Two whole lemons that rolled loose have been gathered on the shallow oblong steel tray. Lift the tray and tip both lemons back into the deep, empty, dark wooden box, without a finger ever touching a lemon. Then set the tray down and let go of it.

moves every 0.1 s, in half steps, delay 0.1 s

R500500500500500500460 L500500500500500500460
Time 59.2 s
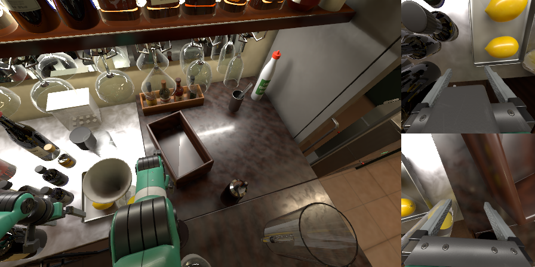C559 R476685293500600501600500491080e486578253 L402684268500600500596500529080e404580224

R500500500500500500460 L493502506504498499460
R500500500500500500460 L485506516510496500460
R500500500500500500460 L477512526516494500460e490536472
R500500500500500500460 L476514530521494502470e494558452
R500500500500500500468 L481516527523496503500e496570437
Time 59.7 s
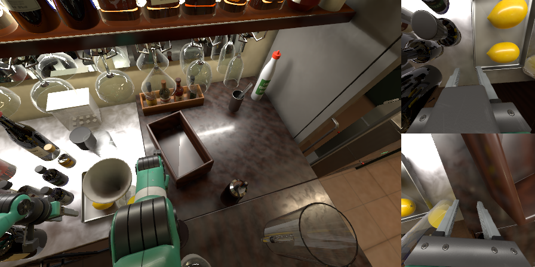C559 R476684293500600501600501491037e486578252 L400686271500600506595498531033e403581223

L489514523525498503500e501562440
R500494510 L496510519525500503500e504560436
R501484524504502501500 L499504515525500503500
R501470543506502501500 L502496510525500503500
R500456555511504502500 L505490505525500503500
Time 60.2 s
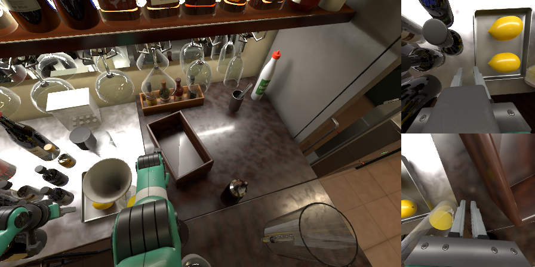C559 R476683295499600502600501491012e487579252 L398688275498597524595494532024e403595210

R493448563511502502500 L505482503525502503500
R488444566513502503500 L506476501525502503500
R480444566513498503500 L506470499527502500500
R473442563513498503500 L507468494525502501500
R468440560515496503500 L509464494525502501500
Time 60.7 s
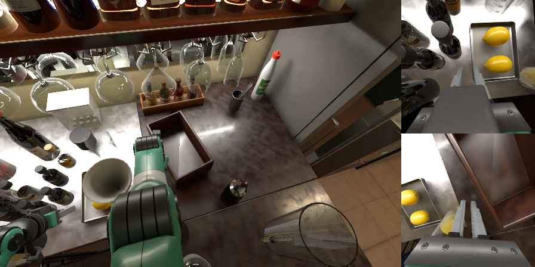C559 R473672309497599511599504490012e487573256 L399683275497591542595490529024e405605194

R468438560515496503500 L510462492525502503500
R483438561515500505500 L512456489525502501500
R503442561513504503500 L513452485525504501500
R531450557511510504500 L515448482523504501500
R556462549509514502500 L514446480516504500500
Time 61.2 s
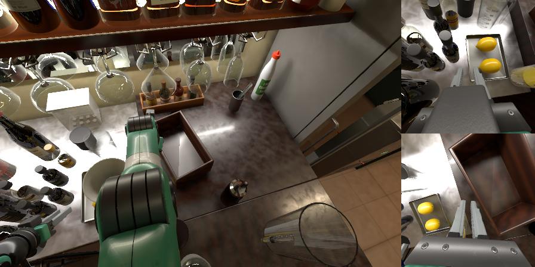C559 R470658322495598521599507491012e485565259 L401673273497581558596485525024e406610179

R579474540506518501500 L511456485510502500500
R593482531504520501500 L507474492
R604488524502522500500
R615492520502524500500
R624494513502526500500
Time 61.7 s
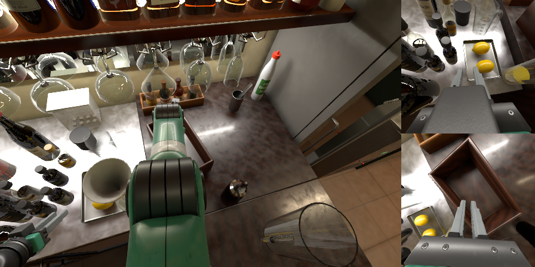C559 R488653330497597525597509477012e494561262 L403667270498578563596484523024e407611171

R631494510502526500500
R633488509504526499500
R633484509506526499500
R631478510508526498500
R632476512510526498500
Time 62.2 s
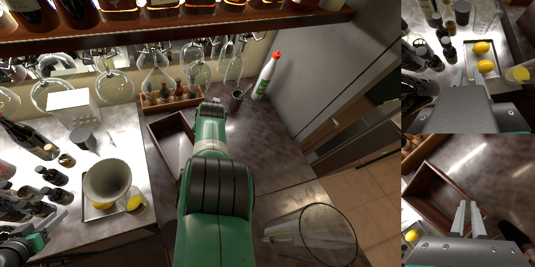C559 R517651332502596528591510459012e508561263 L403667270498578563596484523024e406611171

R632474512512526497500
R632472512515526495500
R631472510517526494500
R633472509521524493500
R632474505521524493500
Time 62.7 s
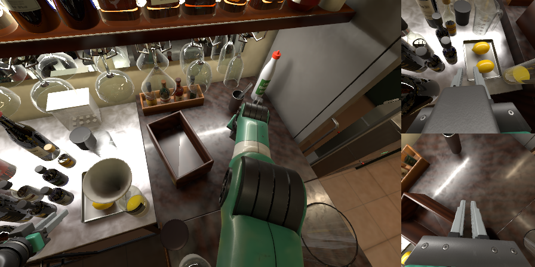C559 R546645335511592537581513443012e522558261 L403667270498578563596484523024e406611171

R633476501523522491500
R618478496520520489500
R599482494516518490500
R567486495511512493500
R534494497
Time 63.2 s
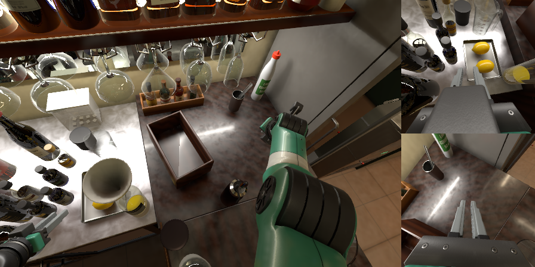C559 R572640334523585547572518433012e534558257 L403667270498578563596484523024e406611171

hold
hold
hold
B501499499
B505490496
B513476490
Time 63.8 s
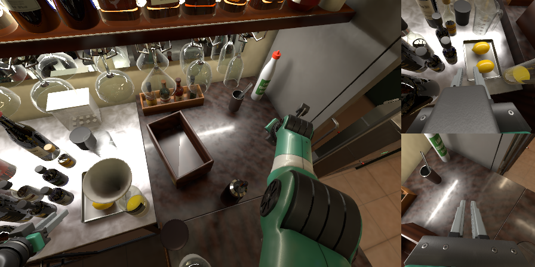C559 R575639334524584548571518432012e535558256 L403667270498578563596484523024e407611171

B520463485
B523458483
B520462485
B513474489
hold
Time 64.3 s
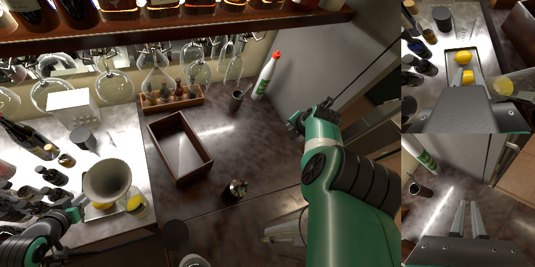C559 R597639342527584547568518429012e552558265 L423667287501578563597484518024e419611186

hold
hold
hold
hold
hold
R500508500e500508500 L500508500e500508500
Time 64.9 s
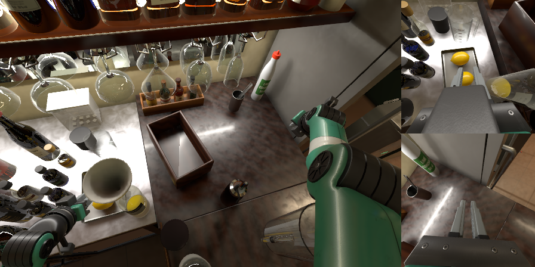C559 R598639342527584547568518429012e555558266 L424667288501578563597484517024e422611188

R500522500e500522500 L500522500e500522500
R500540500e500540500 L500538500e500538500
R500544500e500546500 L500544500e500546500
R500538500e500538500 L500538500e500540500
R501522502e500522500 L500522500e500524500
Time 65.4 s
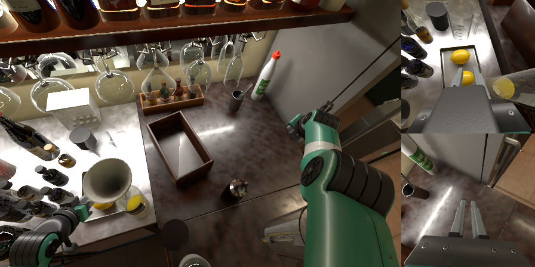C559 R598645342527584547568518429012e555564266 L424672288501578563597484517024e422616188

R502508501
hold
hold
hold
L493506481503498503500
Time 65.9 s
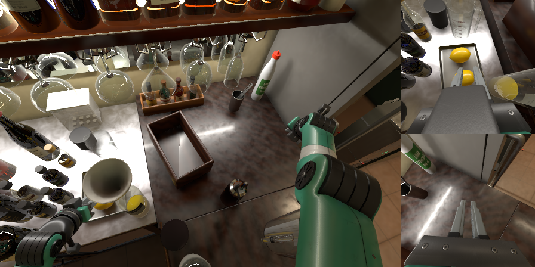C559 R598648342527584547568518429012e555567266 L424675288501578563597484517024e422619188

L480514460507494509500
L461522436511490516500
L441524431512488520500
L426524442514486521500
L418524459514486521500
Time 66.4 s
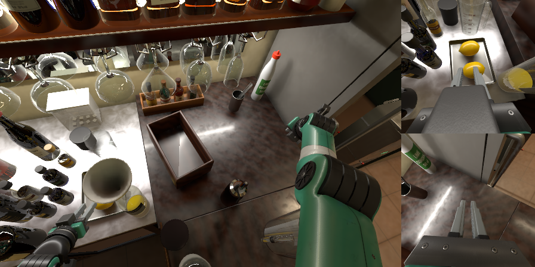C559 R598648342527584547568518429012e555567266 L416678277491573567597492522024e421620178

L433522482513488517500
L452520499508492514500
L475512507
L489506505
hold
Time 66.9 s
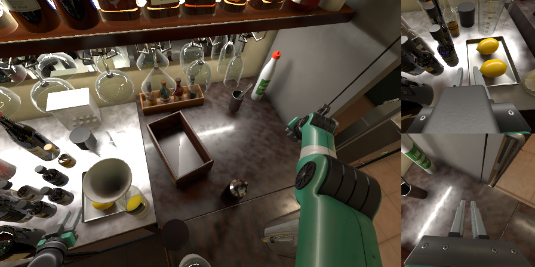C559 R598648342527584547568518429012e555567266 L405683275479567571596500528024e422619173

hold
hold
L492514517
L486530533
L479546550
L478550554500498500500
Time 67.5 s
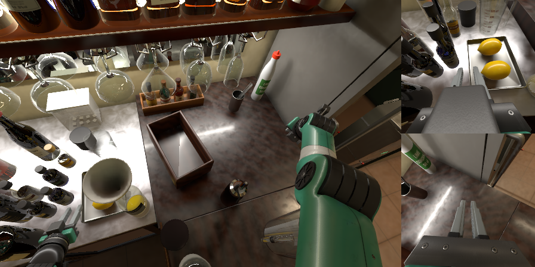C559 R598648342527584547568518429012e555567266 L403686278479567571596500528024e422620177

L479550552
L482544549
L487540541
L489534536
L492528529500500500500
